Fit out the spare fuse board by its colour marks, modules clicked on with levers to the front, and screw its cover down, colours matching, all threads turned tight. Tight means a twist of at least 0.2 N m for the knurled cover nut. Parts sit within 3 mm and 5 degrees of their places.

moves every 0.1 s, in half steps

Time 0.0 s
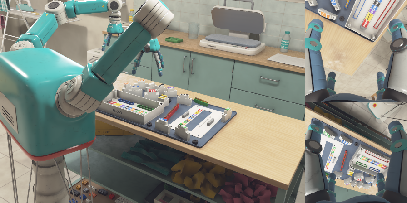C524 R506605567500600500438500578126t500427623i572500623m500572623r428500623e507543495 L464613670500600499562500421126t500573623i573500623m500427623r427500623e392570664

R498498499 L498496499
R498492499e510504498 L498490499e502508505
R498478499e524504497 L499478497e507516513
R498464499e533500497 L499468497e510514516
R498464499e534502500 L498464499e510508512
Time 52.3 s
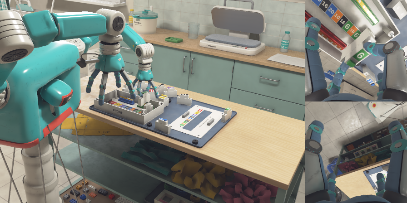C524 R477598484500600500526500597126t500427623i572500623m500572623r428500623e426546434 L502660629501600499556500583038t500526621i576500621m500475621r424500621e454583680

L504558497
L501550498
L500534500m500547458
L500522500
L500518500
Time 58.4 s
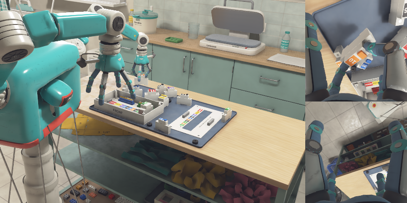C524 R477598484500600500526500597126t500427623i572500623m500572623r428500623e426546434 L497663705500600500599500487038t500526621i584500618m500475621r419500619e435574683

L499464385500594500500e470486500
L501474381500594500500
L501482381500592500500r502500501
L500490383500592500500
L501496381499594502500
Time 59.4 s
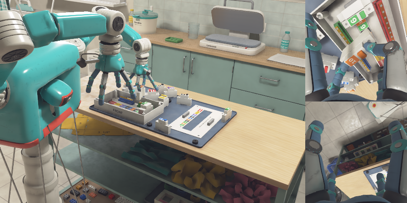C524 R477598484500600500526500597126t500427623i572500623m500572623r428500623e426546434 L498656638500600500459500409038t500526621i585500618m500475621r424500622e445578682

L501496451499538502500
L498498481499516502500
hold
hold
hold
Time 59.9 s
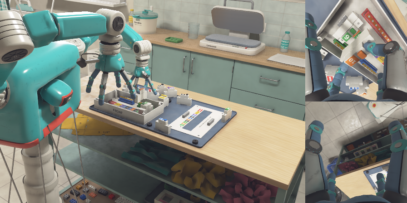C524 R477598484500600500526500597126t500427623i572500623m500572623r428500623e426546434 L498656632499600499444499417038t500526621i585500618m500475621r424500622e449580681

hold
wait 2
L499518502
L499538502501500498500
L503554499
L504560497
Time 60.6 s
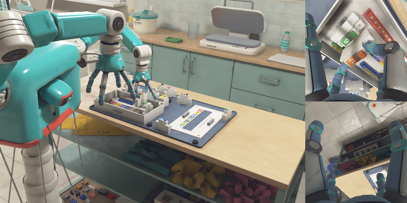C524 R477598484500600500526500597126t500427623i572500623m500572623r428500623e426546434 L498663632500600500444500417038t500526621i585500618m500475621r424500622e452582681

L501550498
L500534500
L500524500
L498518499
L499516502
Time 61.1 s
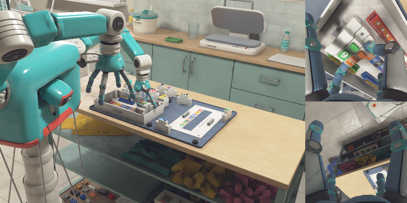C524 R477598484500600500526500597126t500427623i572500623m500572623r428500623e426546434 L499673632500600499444500417038t500526621i585500618m500475621r424500622e455587680

L496520503500502500500
L498520504
hold
hold
L499510502
L499504502t500472484m500539474
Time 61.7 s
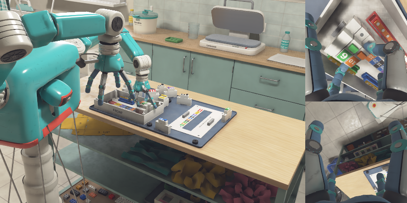C524 R476598484500600500526500597126t500427623i572500623m500572623r428500623e426546434 L499674631501600499443500418037t500526621i585500618m500475621r424500622e455587680

L499498502t500489496m500516494
L499494502t500501500m500500501
Lt500502500m500499500
L499492502500500500500t500502500m500498500
L497480501
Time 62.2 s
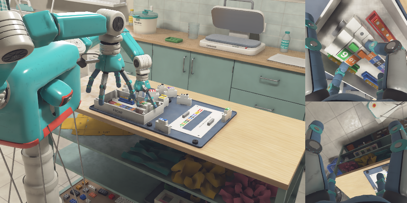C524 R477598484500600500526500597126t500427623i572500623m500572623r428500623e426546434 L499673632500600499443500418044t500529622i585500618m500473622r424500622e455587680

L497468501t500501499m500499499
L498468499
L500472500t500502501i505500496m500496501r491500495
L500482500t500503502i506500496m500495502r486500492
Lt500503502i506500495m500495502r485500490
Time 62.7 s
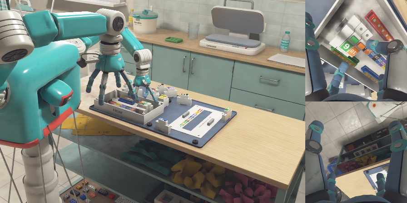C524 R477598484500600500526500597126t500427623i572500623m500572623r428500623e426546434 L499666632500600499443500418049t500532622i587500616m500469622r417500619e453584680

Li508500494r488500491
Li507500494r493500494
Lt500501500m500499500
Lm500499500 B507500500
Lr495500496 B520500500
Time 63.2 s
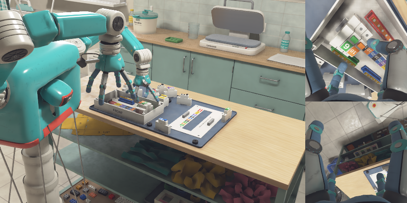C524 R477598484500600500526500597126t500427623i572500623m500572623r428500623e427546433 L499666631501600499443500418054t500534623i596500609m500466623r408500612e454584680

Lr498500498 B533500500
Lr497500497 B544500500
L503498499r497500497 B552500500
Lr497500497 B558500500
B559500500
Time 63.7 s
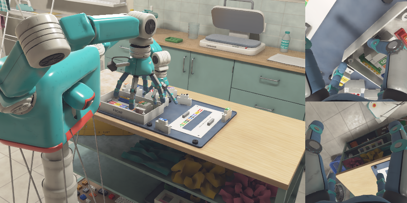C524 R502598477500600500526500597126t500427623i572500623m500572623r428500623e451546427 L524666625500600499443500418055t500534623i596500609m500466623r407500612e478584674

B557500500
B551500500
B541500500
B530500500
B516500500
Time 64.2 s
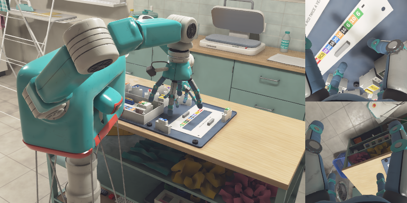C524 R527599471500600500526500597126t500427623i572500623m500572623r428500623e475546420 L548666618500600500443500418055t500534623i596500609m500466623r408500612e502584667

hold
hold
hold
hold
hold
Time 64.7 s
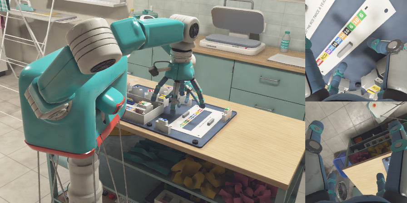C524 R527598470500600500526500597126t500427623i572500623m500572623r428500623e476546420 L549666618500600500443500418055t500534623i596500609m500466623r408500612e503584667

hold
L502496501t500501500m500499500
L532498503
L567498505500502500500
L597498508m500499500
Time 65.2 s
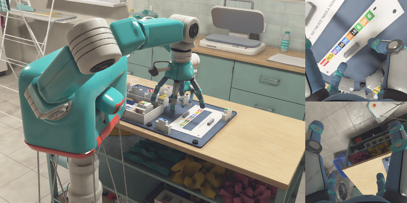C524 R527598471500600500526500597126t500427623i572500623m500572623r428500623e476546420 L556666619500600499443499418056t500535623i596500609m500465623r408500612e507586665

L616498511500502500500
L623500510501504498500
L625502511501504498500
L625502511
L621502511501502498500
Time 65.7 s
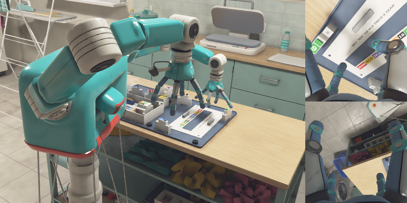C524 R527598471500600500526500597126t500427623i572500623m500572623r428500623e476546420 L590667622499600499441499419057t500535623i596500609m500465623r408500612e526598653

L599500509
L571498507501502498500
L536498505
hold
L499496502
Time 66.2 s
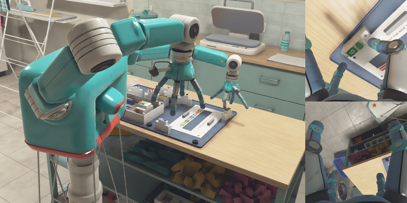C524 R527598470500600500526500597126t500427623i572500623m500572623r428500623e476546420 L606668623499600499440499420057t500535623i596500609m500465623r408500612e537603640

L499496502
hold
L499500502
L499514502
L499528502t500498500m500502500r496500496
L499532502t500493499i499500501m500510498r497500497
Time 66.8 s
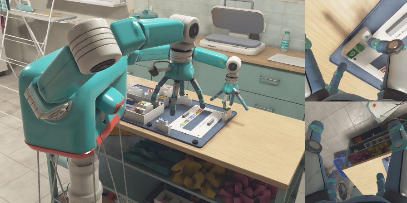C524 R527598471500600500526500597126t500427623i572500623m500572623r428500623e476546420 L606672623500600500440500420056t500535623i596500609m500465623r408500612e537605640

L500528500t500498500i501500500m500502500r496500496
L500514500t500491498i498500501m500513497r497500497
Lt500502501i500500499m500497501
hold
Lt500495499i502500498m500507498r496500496
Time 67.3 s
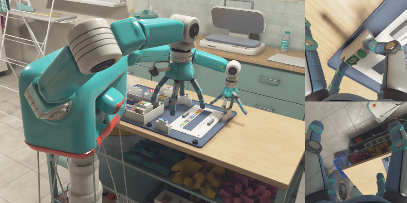C524 R527598471500600500526500597126t500427623i572500623m500572623r428500623e476546420 L607676624500600500440500420048t500531623i593500611m500470623r408500613e537607639

Lt500477490i501500499m500532484r498500498
Lt500464478i498500501m500547465r501500500
Lt500492498i503500497m500511497r496500496
Lt500477489i502500498m500530484r497500497
Lt500465477i501500499m500544464r498500499
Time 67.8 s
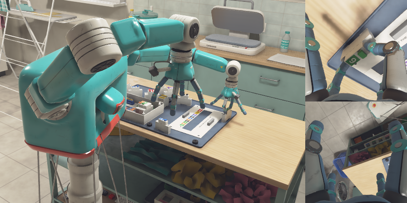C524 R527598471500600500526500597126t500427623i572500623m500572623r428500623e476546420 L607676624500600500440500420039t500527622i590500614m500474622r410500614e537607639

Lt500463474i498500502m500546459r502500501
Li497500502m500547458r503500502
Lt500464474i497500502r504500503
Lr506500504
Li496500502
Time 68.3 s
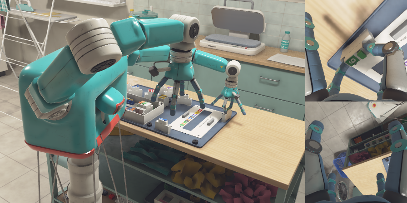C524 R527598471500600500526500597126t500427623i572500623m500572623r428500623e476546420 L607676624500600500440500420038t500525621i586500617m500474622r415500617e537607639

Li496500502r503500502
Li496500502r502500501
Li495500503r502500501
L498496499i495500503r501500501
Lr502500501
hold
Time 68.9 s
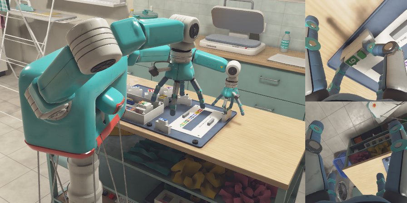C524 R527598471500600500526500597126t500427623i572500623m500572623r428500623e476546420 L607676623500600500440500420038t500525621i578500621m500474622r419500620e537607639

Li499500500r499500499
Lt500464475r501500500
L498484499
L497462501i498500501r503500501
L497438501r503500501
L497418501r503500501
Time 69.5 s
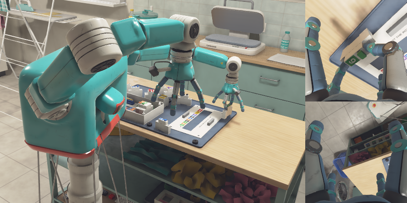C524 R527598471500600500526500597126t500427623i572500623m500572623r428500623e476546420 L607669623500600499440500420038t500525621i576500622m500474622r422500621e537603640

Re500500500 L497420501e498458504
L497436501
L498460499
hold
hold
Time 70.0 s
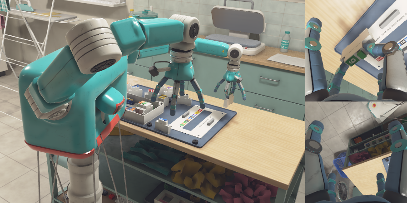C524 R527598471500600500526500597126t500427623i572500623m500572623r428500623e476546420 L607655623500600500440500420038t500525621i575500622m500474622r424500621e536596641

hold
hold
hold
B493500500
B481500500
L492492503 B468500500
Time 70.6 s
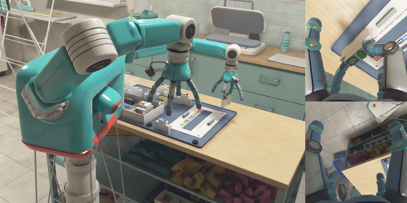C524 R522599472499600500526500597126t500427623i572500623m500572623r428500623e472546421 L602656625500600500440499420038t500525621i575500622m500474622r424500621e532596642

B456500500
B448500499
B443500499
B440500499
B441500499
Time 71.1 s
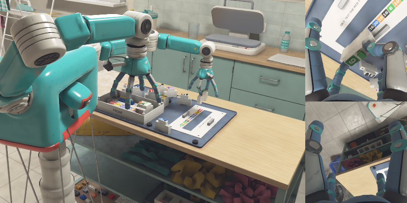C524 R496598479500600500526500597126t500427623i572500623m500572623r428500623e444546428 L575656632500600500440500420038t500525621i575500622m500474622r424500621e505596650

B446500499
B455500499
B466500499
B478500499
hold
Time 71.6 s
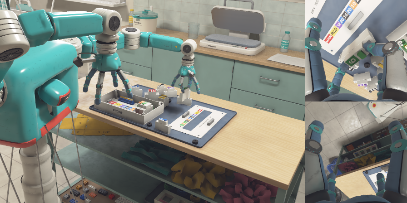C524 R474598485500600500526500597126t500427623i572500623m500572623r428500623e424546434 L553655638500600499440500420038t500525621i575500622m500474622r424500621e484596655

hold
hold
hold
hold
hold
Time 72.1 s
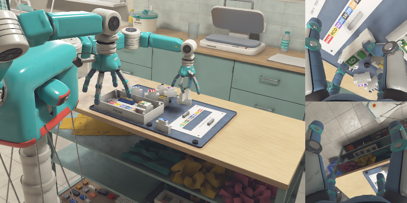C524 R474598485500600500526500596126t500427623i572500623m500572623r428500623e423546434 L554655637500600500440500420038t500525621i575500622m500474622r424500621e484596655

hold
hold
hold
L475486501
L449478498
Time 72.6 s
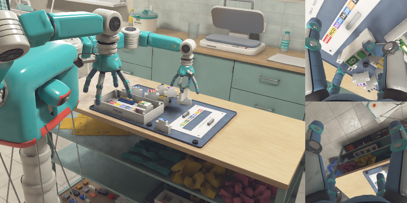C524 R475598485500600500526500596126t500427623i572500623m500572623r428500623e423546434 L551654637500600500440500420038t500525621i575500622m500474622r424500621e483596657

L421482500500498500500
L397492498
L386498497499496502500
L386502495
L387506496500498500500
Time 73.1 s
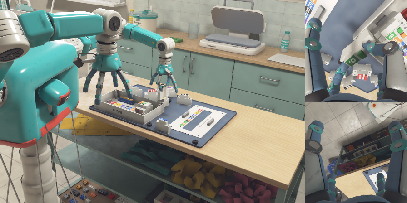C524 R474598485500600500526500596126t500427623i572500623m500572623r428500623e423546434 L523653636500600500442500419038t500525621i575500622m500474622r424500621e465588674

L387506496500498500500
L387506496499498502500
L394506497499498502500
L416504497499498502500
L443502497
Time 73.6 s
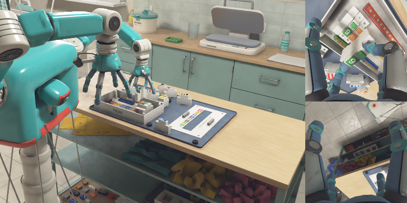C524 R474598485500600500526500596126t500427623i572500623m500572623r428500623e423546434 L496655635500600500443500418038t500525621i575500622m500474622r424500621e447580682

L471500499
hold
hold
hold
L498496499
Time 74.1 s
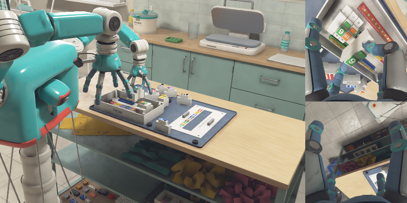C524 R474598485500600500526500596126t500427623i572500623m500572623r428500623e423546434 L494656635500600500443500418038t500525621i575500622m500474622r424500621e444579682

L498500499t500465476m500547457r501500501
L498516499
L501536498501500498500
L502552496
L504560497
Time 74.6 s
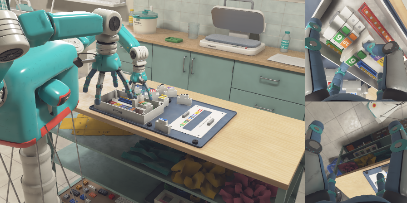C524 R474598485500600500526500596126t500427623i572500623m500572623r428500623e423546434 L495663634500600500443500418038t500525621i575500622m500474622r425500622e447581682

L503550499
L500534500
L498522499
L498518499
L499516502
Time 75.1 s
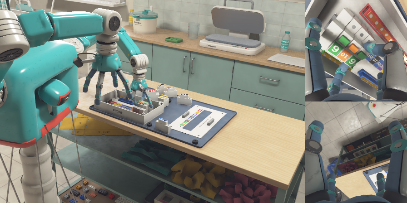C524 R474598485500600500526500596126t500427623i572500623m500572623r428500623e423546434 L495673634501600500443500418038t500525621i575500622m500474621r425500622e451586681

L499518502
L498518504
L499516502t500464475m500547460
hold
hold
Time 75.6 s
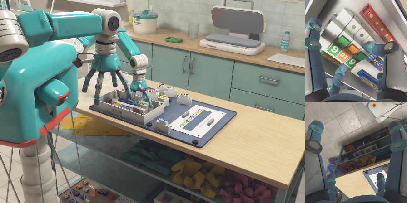C524 R474598484500600500526500596126t500427623i572500623m500572623r428500623e423546434 L495674634501600500443500418037t500525621i575500622m500474621r425500622e451586681

L499508502
L499502502t500471483m500540473
L499498502t500489496m500516494
L499496502t500501500m500500501
L499494502t500502500m500499500
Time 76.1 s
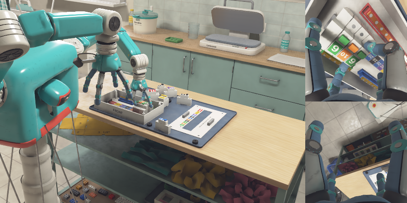C524 R474598485500600500526500596126t500427623i572500623m500572623r428500623e423546434 L495673634500600500443500418041t500527622i575500622m500473622r425500622e451586681

L499490502t500502500m500498500
L500466500t500502499m500498499
L507444504500494500500m500497500
L540454523497464496500t500504501i510500494m500495501r490500494
L578476541497432492500t500504501i513500493m500495501r487500493
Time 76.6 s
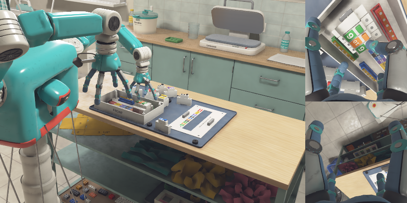C524 R474598485500600500526500596126t500427623i572500623m500572623r428500623e423546434 L501664637503600499460500408049t500531622i579500620m500469622r421500620e449583682

L598492551497418492500t500504502i514500492m500496501r486500492e528510490
L603498553498414490500t500503501i512500492r488500492
L601500553501414489500i508500494
L598502551502412488500m500499500
L600504550504412488500i503500497m500499500r496500497
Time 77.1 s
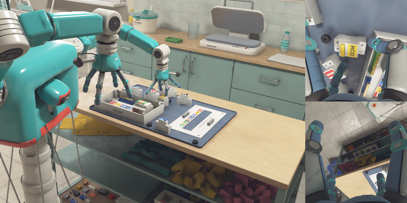C524 R474598485500600500526500596126t500427623i572500623m500572623r428500623e423546434 L530665652510599505540500408056t500535623i594500611m500466623r407500611e459589678

L602504551506412489500i503500497r497500497
L599502549507416490500
L593502546508420493500r497500497
L578502541507432495500r498500498
L559500530507450495500
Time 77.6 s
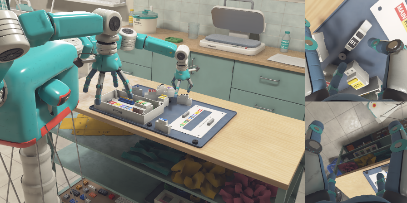C524 R474598485500600500526500596126t500427623i572500623m500572623r428500623e423546434 L554667665508598518591500459056t500535623i593500611m500465623r407500611e477599663

L532498517506472497500
L511498506503490499500r498500498
hold
Lr498500498
hold
